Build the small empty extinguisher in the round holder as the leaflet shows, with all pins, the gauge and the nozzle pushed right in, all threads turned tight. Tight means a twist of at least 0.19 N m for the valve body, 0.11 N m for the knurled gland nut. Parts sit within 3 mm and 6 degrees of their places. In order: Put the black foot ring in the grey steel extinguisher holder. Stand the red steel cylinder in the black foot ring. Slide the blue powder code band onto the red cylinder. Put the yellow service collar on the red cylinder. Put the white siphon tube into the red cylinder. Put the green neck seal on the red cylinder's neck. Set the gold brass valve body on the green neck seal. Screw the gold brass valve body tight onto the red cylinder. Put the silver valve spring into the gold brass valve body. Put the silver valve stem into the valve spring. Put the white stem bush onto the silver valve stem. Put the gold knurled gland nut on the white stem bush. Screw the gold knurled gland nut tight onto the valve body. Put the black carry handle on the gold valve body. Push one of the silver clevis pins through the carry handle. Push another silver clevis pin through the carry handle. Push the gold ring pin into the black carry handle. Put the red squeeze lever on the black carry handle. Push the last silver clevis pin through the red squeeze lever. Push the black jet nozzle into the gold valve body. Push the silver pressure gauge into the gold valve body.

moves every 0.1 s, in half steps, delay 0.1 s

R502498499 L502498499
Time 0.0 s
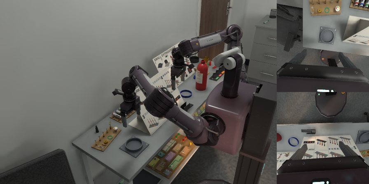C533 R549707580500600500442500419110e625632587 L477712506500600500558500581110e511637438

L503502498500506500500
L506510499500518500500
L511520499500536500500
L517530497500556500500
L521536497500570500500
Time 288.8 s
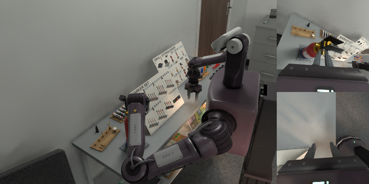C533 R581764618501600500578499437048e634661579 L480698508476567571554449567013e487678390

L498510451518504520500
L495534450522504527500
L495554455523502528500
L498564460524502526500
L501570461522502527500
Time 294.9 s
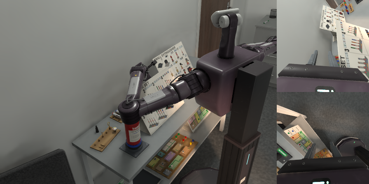C533 R674764663501600500535499407048e700660604 L494691603504547588545578456036e479668467

L438518505477548561500e485496555
L436524497479552560500
L440534491481554559500
L437540483484558557500
L435546475487562554500
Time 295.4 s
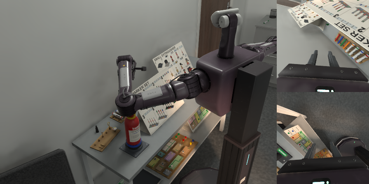C533 R674764663501600500535499406048e701660604 L476699603510570570465569436036e475667482

L436550467488566553500
L436556460490568552500
L437560453493568548500
L437564446494570542500
L440568442495570540500
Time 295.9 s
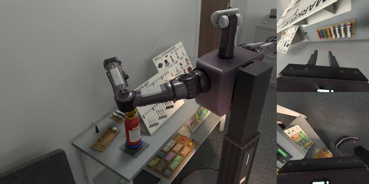C533 R674764663501600500535499406048e701660603 L458715591516583554410534474036e474665485

L444568437496568537500
L449568435498566533500
L450568432500564528500
L452568431499556523500
L454568432499546519500
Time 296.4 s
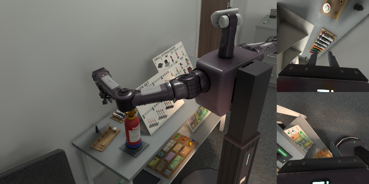C533 R674764663501600500535499406048e701660603 L445732575520589542404508528036e474665486

L458568430501532513500
L463564431500518509500
L469552442500508504500
L477538455
L488522475
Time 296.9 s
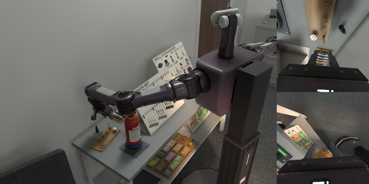C533 R674764663501600500535499406048e701660603 L435750557520590538412500548036e475668483

L496510489
L500502496
hold
hold
L502498499500502500500
hold
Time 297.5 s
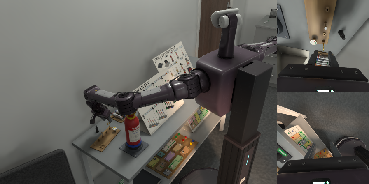C533 R674764663501600500535499406048e701660604 L434751556520591537412500547036e475668483

hold
hold
L501498497
hold
hold
L502498499
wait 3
L501500497500494500500
L501502497500488500500
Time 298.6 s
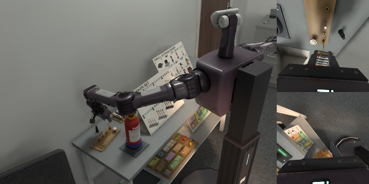C533 R674764663501600500535499406048e701660603 L434751556520591537412500548036e475668483

L500508496500484500500
L502514495500480500500
L502522499501482502500
L504528502501488502500
L502528503500494500500
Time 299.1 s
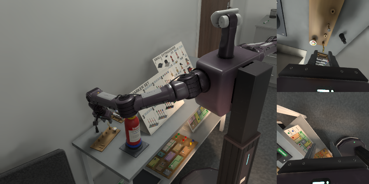C533 R674764663501600500535499406048e701660603 L434754556514591539406500535036e476669478

L502524503
L503516501
L503508501
hold
hold
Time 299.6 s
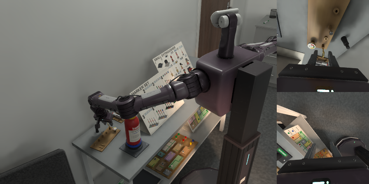C533 R674764663501600500535499406048e701660604 L435760557514591540405500532036e476672480

hold
L499498498500500500464
hold
hold
hold
hold
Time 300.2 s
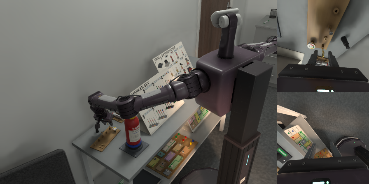C533 R674764663501600500535499406048e701660604 L435760557514591540405500532032e476672480

hold
hold
hold
R498496504 L501496497
R490490515 L501490497
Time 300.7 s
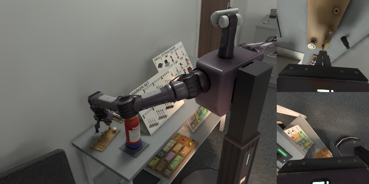C533 R674764663501600500535499406048e700660604 L435760557514591540405500532003e476672480

R479482532 L502478499
R467474551 L502468499
R458468563500498500500 L502462499
R453466568e445490557 L501460497e497494499
R461470557501498502500e450496546 L502460495503496498500e499484487
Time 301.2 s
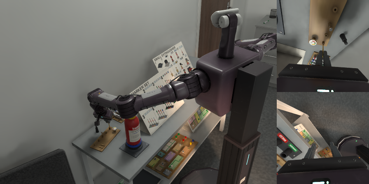C533 R667759674501600500536499407048e693657613 L435754557513591540405500532003e476669478

R474482535 L505466493504492495500
R488486523 L508456486509480488500
R497494506 L513442479516466479500
L514424476523456471500
L512408481529450465500
